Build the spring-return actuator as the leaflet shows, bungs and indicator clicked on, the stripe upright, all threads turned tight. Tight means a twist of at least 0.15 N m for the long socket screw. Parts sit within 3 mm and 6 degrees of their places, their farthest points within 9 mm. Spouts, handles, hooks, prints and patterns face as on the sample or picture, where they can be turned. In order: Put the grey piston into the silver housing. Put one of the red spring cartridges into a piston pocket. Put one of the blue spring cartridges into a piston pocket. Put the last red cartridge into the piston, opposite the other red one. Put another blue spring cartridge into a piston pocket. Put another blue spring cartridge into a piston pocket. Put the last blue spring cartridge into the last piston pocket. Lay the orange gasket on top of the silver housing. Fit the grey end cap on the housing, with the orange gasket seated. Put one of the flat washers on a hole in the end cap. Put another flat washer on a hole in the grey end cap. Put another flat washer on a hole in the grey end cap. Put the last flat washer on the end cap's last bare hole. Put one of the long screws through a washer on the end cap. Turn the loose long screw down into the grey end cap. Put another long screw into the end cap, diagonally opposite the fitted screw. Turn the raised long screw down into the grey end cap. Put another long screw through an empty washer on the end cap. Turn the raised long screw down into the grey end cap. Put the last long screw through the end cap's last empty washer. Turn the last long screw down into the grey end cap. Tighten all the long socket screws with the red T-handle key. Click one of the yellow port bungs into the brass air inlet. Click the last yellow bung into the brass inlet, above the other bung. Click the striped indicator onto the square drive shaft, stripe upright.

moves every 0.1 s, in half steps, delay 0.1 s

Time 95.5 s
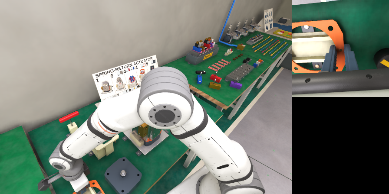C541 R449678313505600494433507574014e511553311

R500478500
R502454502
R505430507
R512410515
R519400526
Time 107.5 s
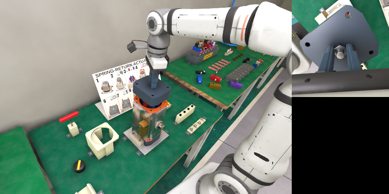C541 R513596381500600500479500598022e574526311

hold
hold
hold
R502506500
R504518500
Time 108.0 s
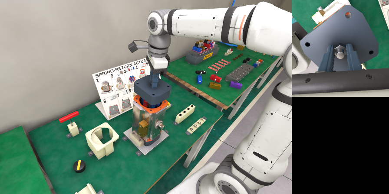C541 R513596382500600500479500598022e573526312

R504522500
R502518498
R500516498
R500516498
R500516500
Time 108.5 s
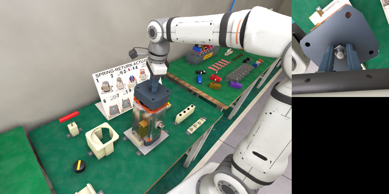C541 R514603382500600500479500598022e573526312

R500514500
R500514500
R502514498
R500514498
R500514498
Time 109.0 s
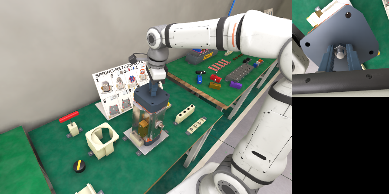C541 R514607382500600500479500598022e572526313

R500516498
hold
R502516500498498500500
hold
hold
R500506498
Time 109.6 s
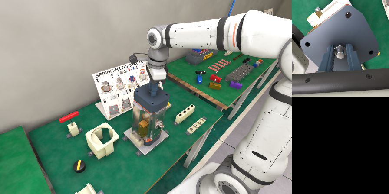C541 R514607383499600500479499598022e572526314

R500496498
R500478498
R500460498
R500448500
R502450500
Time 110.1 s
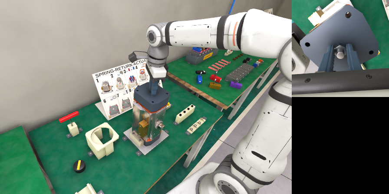C541 R514604382500600500478500598022e572526313

R502458500
R500468500
hold
R500490500
hold
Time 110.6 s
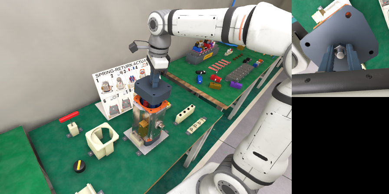C541 R514596382500600500478500598022e573526312

hold
hold
R500506498
R500518498
R500522500
R500518500
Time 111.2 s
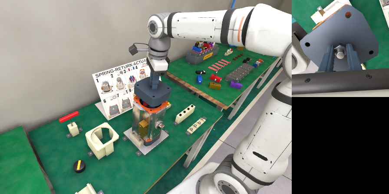C541 R514599382500600500478500598022e573526312

R502516500
R502516498
R502516498
R500516500
R500516500
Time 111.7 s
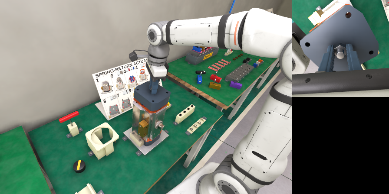C541 R514605382500600500478500598022e573526313

R500516498
R500514498
R500516498
hold
hold
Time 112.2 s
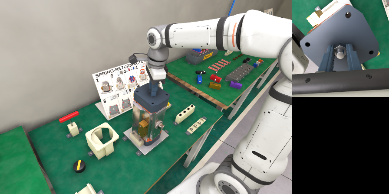C541 R514607383500600501478499598022e572526314

R500508498
R500496498
R500480498
R500460498
R500448500
R502448500
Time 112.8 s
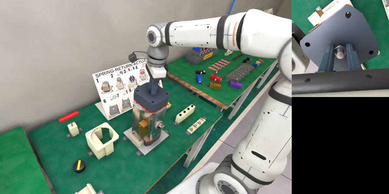C541 R514604382500600500478500598022e572526313

R502460500
R500468500
R500482498
hold
hold
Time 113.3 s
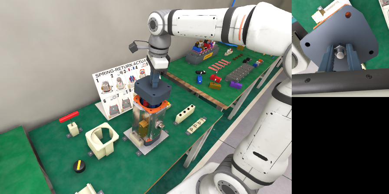C541 R514596382500600500478500598022e573526312

hold
R498480496
R495466489
R484458462
R473466433
R462484409502498502500
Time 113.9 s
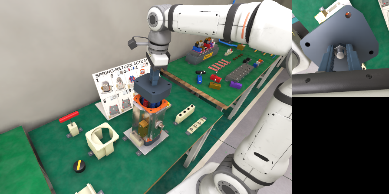C541 R512592380500600500478500598022e574525310

R457502399
R455518396500498500500
R457528397498498500500
R459540403
R462552407498498500500
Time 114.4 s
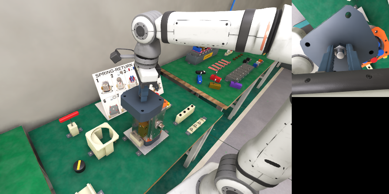C541 R501594355500600501477499597022e580525305

R465568418500496500500
R468580428
R475590439
R479598449498498500500
R484604460
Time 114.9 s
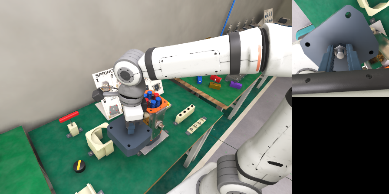C541 R492613335499600501475499597022e577525306

R487606468500498500500
R491608475500498500500
R492610479
R496612485
R497610490500498500500
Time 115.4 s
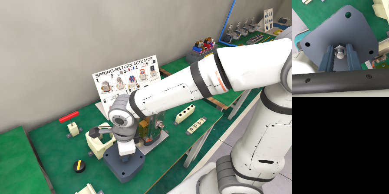C541 R489641327499600500473499596022e562527309

R499598494
R500582498
R502558500
R504536500
R502520500
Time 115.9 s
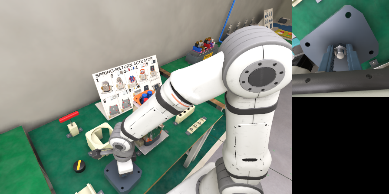C541 R488665326499600500472499596022e544532313

R502514500
R500512500
R502510500
R502506500500498500500
hold
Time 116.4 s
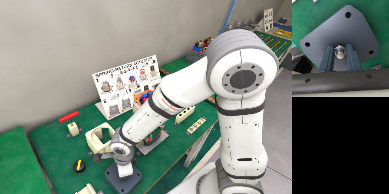C541 R488670326499600500472499596022e539534314

hold
R500494500
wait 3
R500500500500500500511
hold
hold
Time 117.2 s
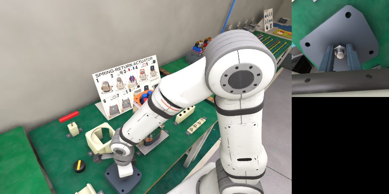C541 R488671326499600500471499596022e538534314

hold
hold
R502490498
R502476498500500500487
R502454500
R500434502500498500500
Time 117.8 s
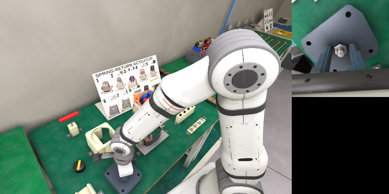C541 R488669325499600500471499596030e540533314

R501416512498496498500
R505404525498492498500
R509400541498488498500
R512402552498486500500
R513410562498486498500
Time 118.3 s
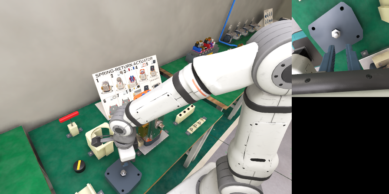C541 R489648330500600499466501594020e557528311

R514416570498486498500
R516420576498486498500
R517424580498484498500
R519428583498484498500
R519430585498484498500
